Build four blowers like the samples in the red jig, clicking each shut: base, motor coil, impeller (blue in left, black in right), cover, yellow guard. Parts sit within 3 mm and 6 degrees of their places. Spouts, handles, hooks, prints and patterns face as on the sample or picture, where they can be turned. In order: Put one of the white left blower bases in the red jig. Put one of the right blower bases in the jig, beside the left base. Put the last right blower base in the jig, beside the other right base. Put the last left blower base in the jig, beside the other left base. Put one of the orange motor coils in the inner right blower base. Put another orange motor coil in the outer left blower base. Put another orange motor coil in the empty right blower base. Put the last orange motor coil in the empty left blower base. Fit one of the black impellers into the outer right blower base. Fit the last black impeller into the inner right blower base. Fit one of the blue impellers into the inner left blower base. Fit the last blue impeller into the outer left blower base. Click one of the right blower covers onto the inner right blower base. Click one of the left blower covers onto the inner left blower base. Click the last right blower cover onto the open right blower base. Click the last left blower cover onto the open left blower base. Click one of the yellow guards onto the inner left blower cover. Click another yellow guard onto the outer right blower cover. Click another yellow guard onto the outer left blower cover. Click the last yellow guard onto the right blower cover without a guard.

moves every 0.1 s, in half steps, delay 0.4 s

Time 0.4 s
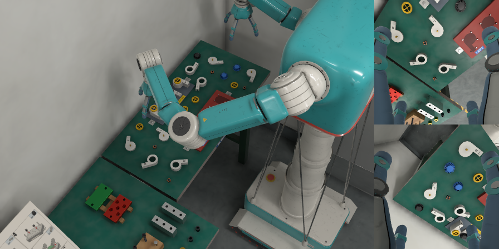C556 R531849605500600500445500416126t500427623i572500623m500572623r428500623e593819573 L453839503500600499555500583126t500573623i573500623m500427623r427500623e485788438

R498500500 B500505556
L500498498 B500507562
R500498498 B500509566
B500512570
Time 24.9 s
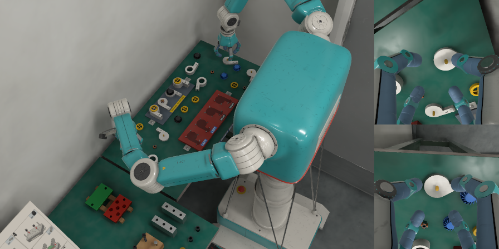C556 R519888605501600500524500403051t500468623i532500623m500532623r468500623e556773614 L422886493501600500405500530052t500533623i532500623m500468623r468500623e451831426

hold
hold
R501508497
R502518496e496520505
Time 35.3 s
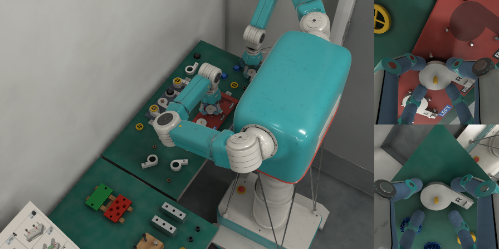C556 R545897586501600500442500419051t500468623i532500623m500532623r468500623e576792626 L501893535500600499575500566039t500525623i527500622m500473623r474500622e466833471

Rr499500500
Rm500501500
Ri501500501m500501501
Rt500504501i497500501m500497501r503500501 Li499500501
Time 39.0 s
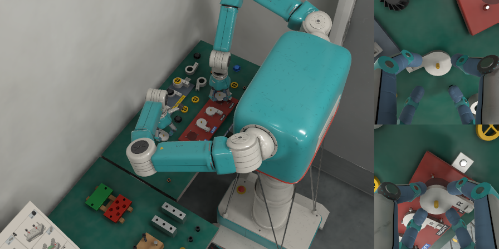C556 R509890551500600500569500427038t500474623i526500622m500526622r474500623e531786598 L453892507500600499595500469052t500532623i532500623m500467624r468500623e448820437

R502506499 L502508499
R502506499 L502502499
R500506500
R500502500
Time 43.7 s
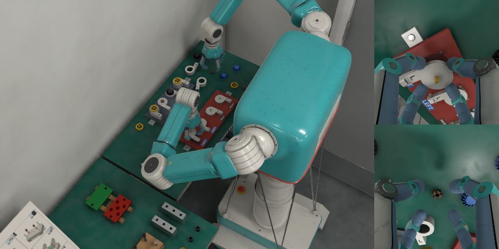C556 R503890592500600500544500410046t500471623i529500623m500530623r471500623e550786614 L481889505501600501404500529038t500526622i527500623m500474623r474500623e457843437

R501508490500508500500t500504500i496500500m500496500r504500500 L502512499
R500510493500506500500t500504500 L502510499
R499514496t500504500i496500500m500495500r504500500 L502508499
R501518497i497500499m500497499r503500499 L502508499
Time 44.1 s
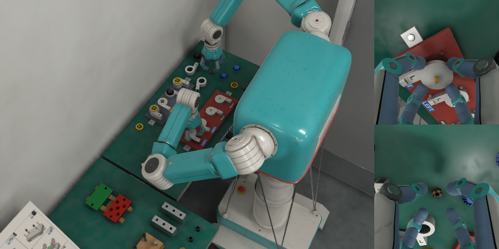C556 R503891590500600500541500409037t500475623i525500623m500525623r475500623e548787613 L482891505501600500404500529038t500526622i527500623m500474623r474500623e458844436

R502518499m500498499 L502506499
R502514499i498500500m500498500r502500500 L502504499
R502510499t500501500i498500500m500498500r502500500
R502508499t500500501i500500501m500500501r500500501
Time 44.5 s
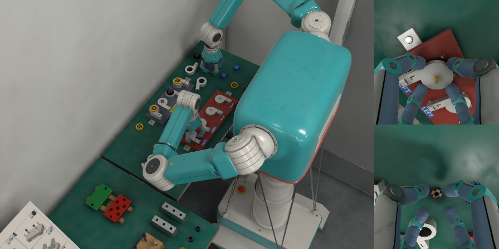C556 R503894589501600500538500407029t500479623i522500623m500522623r478500623e547789613 L482894505501600501404500530038t500526622i527500623m500474623r474500623e459845436

Rt500500501 L500498500
Rt500499501
Rt500499500
Rt500498500
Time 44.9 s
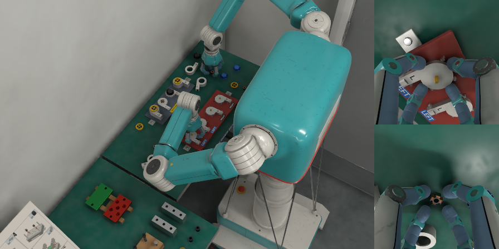C556 R503898589501600500538500407025t500481623i519500623m500519623r481500623e546792613 L482895505501600501404500530038t500526622i527500623m500474623r474500623e459845436

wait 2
Rm500502501
hold
Lm501502500
Ri501500501r499500501 Lm501502500
Lm501502499
Li497501500m501502499
Rt500508500i495500500m500496500r505500500 L500498500t500499500i499500500m500501500r501500500
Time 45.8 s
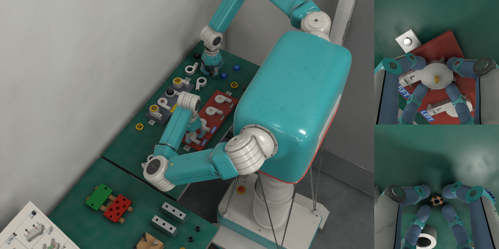C556 R502898589500600500538500407025t500480623i519500623m500519623r481500623e546792613 L482895505501600501404500530038t500526622i527500623m500474623r474500623e459845436

R502502499t500510500 L500500500t500501500i500500499m500500501r501500500
Rt500505500i495500500m500495500r505500500 Lt500502500i502500500m500499500r498500500
R503500501t500504500i495500500m500495500r505500500 L500498500t500503500i502500500m500498500r498500500
Ri495500500m500495500r505500500 L500494500t500501500i502500500r498500500
Rt500502499i498500499m500498499r502500499 L502486499m500498500
Rt500505497i493500496m500493496r506500496 L501476497t500501500m500498500r498500500
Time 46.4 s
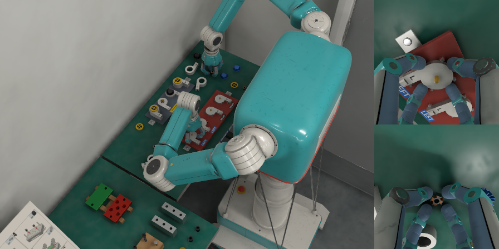C556 R502898589500600500538500407018t500486623i517500623m500517623r484500623e546792613 L481895505501600501404500530039t500526623i527500623m500474623r474500623e459845436

Rt500507496i491500495m500490495r509500495 L499466496m500498500
R502496492m500491495r508500496 L496466486
R501486480500498500500 L487474470
R500470460500496500500r506500497 L478486448
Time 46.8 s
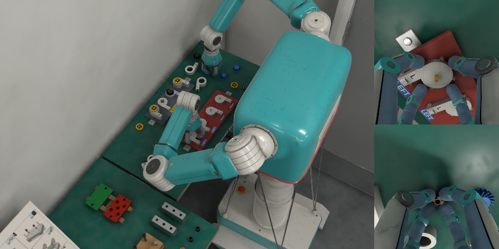C556 R502897589500600500538500407012t500488624i514500624m500514624r488500623e546792613 L481894505501600501404500530043t500528623i529500623m500472623r472500623e459845436

R497452433500494500500e477466477 L468494425
R496448407500490500500e463462462 L461496411
R496456385500488500500e455468453 L458498403500498500500
R497470375500488500500e444484441 L456498400
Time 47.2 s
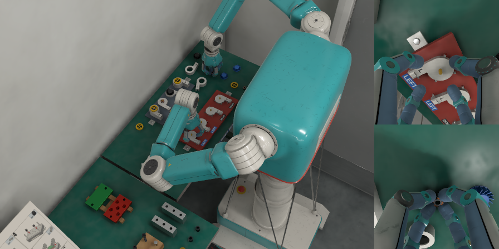C556 R503897587501600500538500408010t500489623i513500623m500513622r489500622e545791612 L480888502501600501404500529046t500529623i530500623m500470623r471500623e457842433

R496484371500488500500e439500433 L456498400
R496492381500488500500e443508432 L458502408
R497496397498490501500e453508435 L464506420
R497498423498492501500e466508448 L473508441
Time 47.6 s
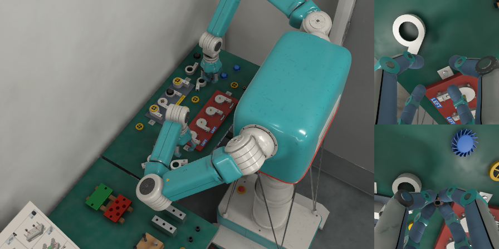C556 R501887568500600500544500410010t500489623i513500623m500513622r489500622e538784605 L471888484501600501404500529046t500529623i530500623m500470623r471500623e455838413

R497498452e479506464 L483506463
R501498476500498500500 L491504479
L497500492499498503500
R501498497
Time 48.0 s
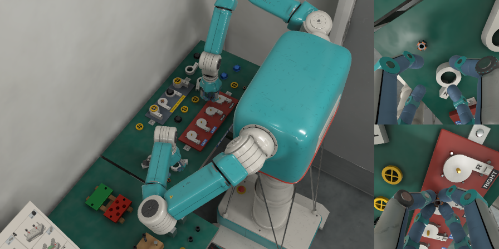C556 R500885542500600500552500415010t500489623i513500623m500513622r489500622e526784590 L462889464501600501404501529046t500529623i530500623m500470623r471500623e460829391

L503498501500500500500
hold
hold
R502500499
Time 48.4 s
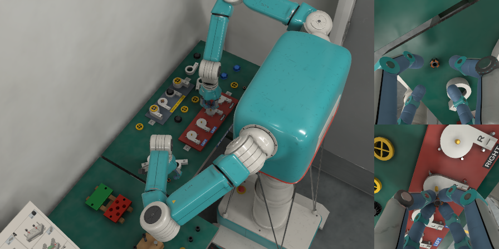C556 R500885536500600500554500416010t500489623i513500623m500513622r489500622e523785585 L459890458500600501404500528046t500529623i530500623m500470623r471500623e462826386

R500504500500498500500
R500512500
R500516500500498500500
R500514500
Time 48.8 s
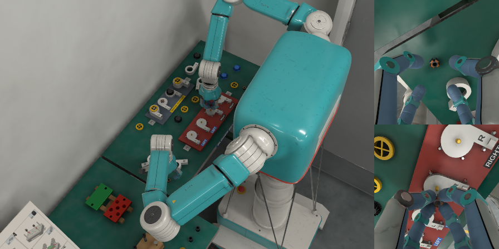C556 R500886535500600500554500416010t500489623i513500623m500513622r489500622e523785585 L460890459500600501404500528046t500529623i530500623m500470623r471500623e462827386

R500512500
R503512501
R503510501
R502504499
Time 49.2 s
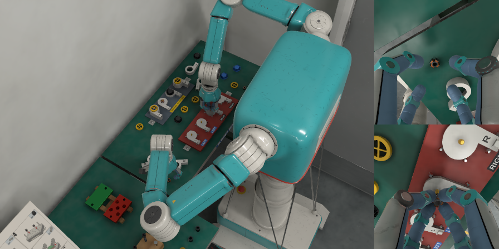C556 R499889535500600500555500417010t500489623i513500623m500513622r489500622e522787584 L460890459500600501404500528046t500529623i530500623m500470623r471500623e462827386

hold
R502500499
hold
Rt500505498i494500497m500494498r504500498
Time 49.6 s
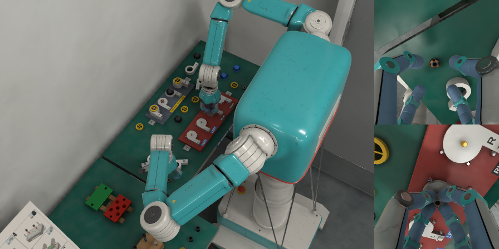C556 R500891536500600500555500417010t500489623i513500622m500513622r489500622e522790584 L460890459500600501404500528046t500529623i530500623m500470623r471500623e462827386

Rt500502499i498500499m500498499r501500499
R502502499t500499500i501500500m500501500r499500500
R502498499t500498500i502500500m500502500r498500500
R502492499t500497500i503500500m500502500r498500500
R502486499i502500500
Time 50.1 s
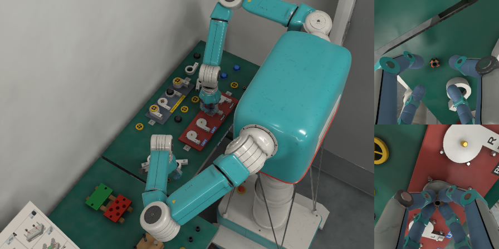C556 R500891536500600500555500417010t500489623i513500622m500513622r489500622e522790584 L460890459500600501404500528046t500529623i530500623m500470623r471500623e462827386

R502486499t500498500i501500500r499500500
R502490499t500498500r498500500
Rr498500501
hold
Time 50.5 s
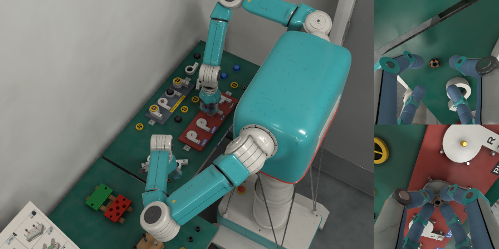C556 R500891536500600500555500417015t500487623i515500623m500515623r487500622e522790584 L460890459500600501404500528046t500529623i530500623m500470623r471500623e462827386

hold
Rt500504500i496500500m500496500r504500500 L501500497500484500500t500493501i493500501m500508500r505500500
R502500499r505500500 L501504497500466500500t500490501i490500501m500510500
Rt500505500r505500500 L502506499500450500500t500495500i495500500m500505500r505500500
Rt500502499i497500499m500497499r504500498 L503508498500438500500t500496500i495500500m500505500r505500500
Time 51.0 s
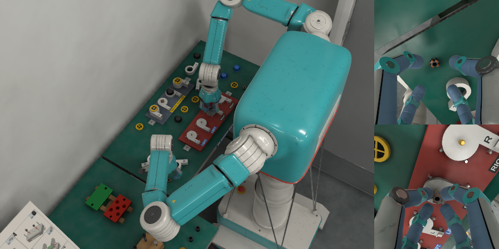C556 R500890535500600500555500417018t500484623i516500623m500516623r484500623e522788584 L460890459500600501404500528046t500529623i530500623m500470623r471500623e462827386

R503500501t500512493i483500490m500483490r517500489 L503510498500444500500r505500500
R502504499t500507496i490500495m500490495r510500494 L502510499500460500500t500496498i494500498m500505498r504500498
R502506499t500503499i494500497m500495498r505500498 L502514499500478500500t500490495i485500493m500514493r513500494
R503510501t500502499i493500497m500494497r507500497 L502518499t500500501i499500500m500500501r501500500
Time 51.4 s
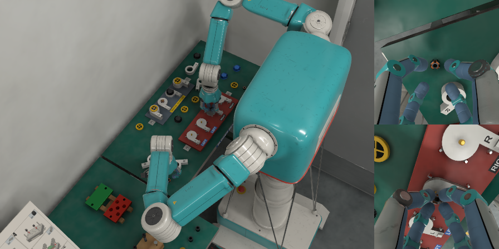C556 R500890535500600500555500417011t500488623i512500623m500512623r488500623e522789584 L459891458500600501400500505031t500522623i523500624m500478623r475500623e463829386

R503514501t500503498i491500496m500492496r508500496 L502518499t500503502i504500502m500496502
R503518501t500504498i490500495m500491495r509500495 L502516499r496500503
R503516501t500505497i489500494m500490494r510500494 L500510500m500497501
R503518501t500506497i488500494m500489494r512500494 L500508500
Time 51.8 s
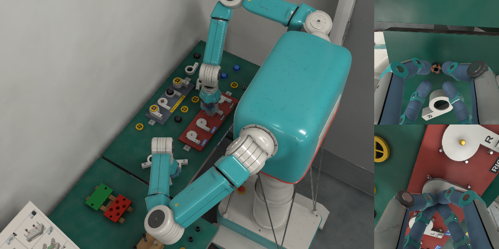C556 R500890535500600500555500417003t500493621i510500621m500509621r492500621e522789584 L460894458500600500404500474019t500516621i516500621m500484621r482500621e464832386

Ri487500493m500487493r513500493
Rt500508496i485500492m500486492r514500492
Rt500508495i484500491m500485491r515500491
Rt500509494i483500490m500484490r517500490
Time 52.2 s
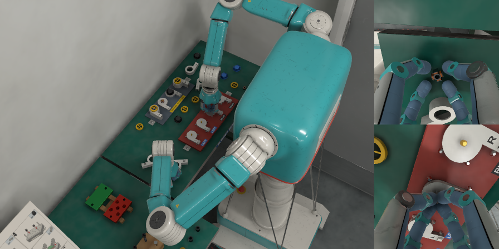C556 R500892535500600500555500417003t500493621i510500621m500509621r492500621e522790584 L460898458500600501404500473025t500519623i519500623m500481623r481500623e465834386

R501516502 Lt500496500i496500500m500504500r504500500
R503508501t500504497i489500494m500490494r511500494 Lt500495500m500505500r505500500
R503498501t500495500i500500499m500501499r499500499 L500500500t500495500i495500500r505500500
R502496499t500488503i509500502m500510502r490500502 Lt500495500i495500500m500505500r505500500
R500494500i511500502m500512502r488500502 Lt500495500i495500500m500505500r505500500
R503490501m500509502r490500502 Lt500499500i499500500m500501500r501500500
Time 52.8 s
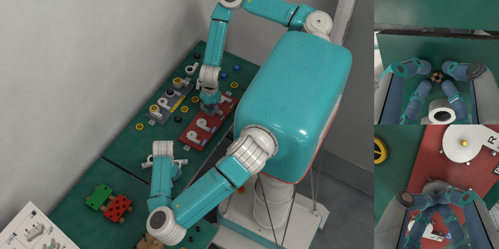C556 R500892535500600500555500417003t500493621i510500621m500509621r492500621e522790584 L460898458500600501404500474020t500516623i517500623m500483623r483500623e465834386

R508486504t500497500i504500501m500504501r495500501 L501500497t500496498i494500497m500506497r506500497
R522480519r499500500e512474514 Lt500493495i490500494m500510494r510500494
R540478536 L503498501t500493496
R564484554 L507488510500504500500t500494497i492500496
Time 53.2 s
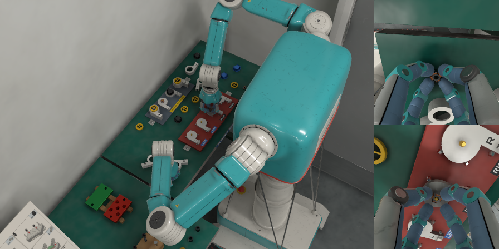C556 R500891536500600500555500417022t500482623i517500623m500517622r483500623e522790584 L460898458500600501404500474012t500512624i513500623m500486624r487500624e465834386

R584492569500502500500 L512476526500508500500m500509496r508500496
R593496580 L522458548500514500500
R596500580 L533446569500520500500
R588504572499502498500 L543444591500526500500
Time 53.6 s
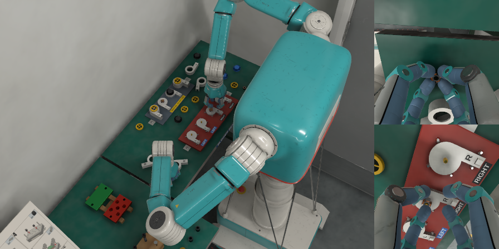C556 R509887543500600500555500417026t500480623i520500623m500519623r481500623e527784591 L460898459500600500403500475010t500511622i512500622m500488622r488500622e465834387

R572508558 L552452607500532500500e462514621
R548508540 L552470612500532500500
R530506523 L551486610500532500500
R514502510 L545500597500528500500
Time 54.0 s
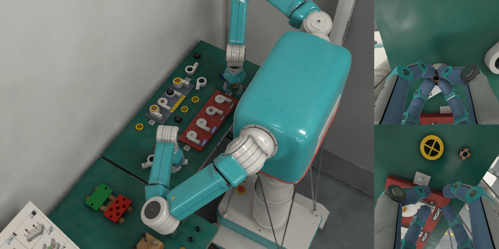C556 R527888558500600500554500416026t500480623i520500623m500519623r481500623e538782604 L465889470500600501401500486010t500511623i512500622m500488622r488500622e461836395

L536508580502524499500
L525510553502516499500
L516506532500510500500
R500498500 L509502513
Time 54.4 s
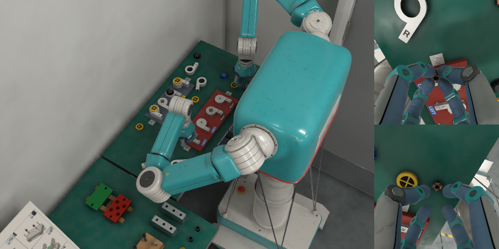C556 R536890566500600500554500416026t500480623i520500623m500519623r481500623e548783613 L477884495500600500401500511010t500511623i512500622m500488622r488500622e455839422

hold
R502498499 L502498499
hold
hold
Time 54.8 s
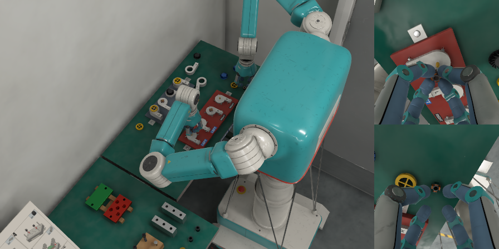C556 R536890566500600500554500416026t500480623i520500623m500519623r481500623e549783613 L481886505500600500402501522010t500511623i512500622m500488622r488500622e456841437

L500500500
L499506498
L499512498500498500500
L500514500
L502514499
L502512499
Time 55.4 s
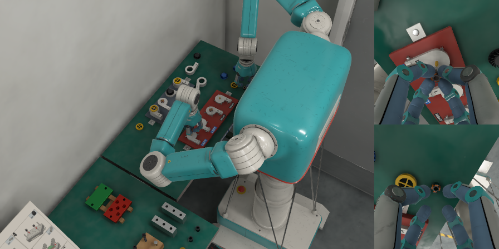C556 R536890566500600500554500416026t500480623i520500623m500519623r481500623e549783613 L481886505500600500402500522010t500511623i512500622m500488622r488500622e456841438

L500512500
L500510500
L502506499
hold
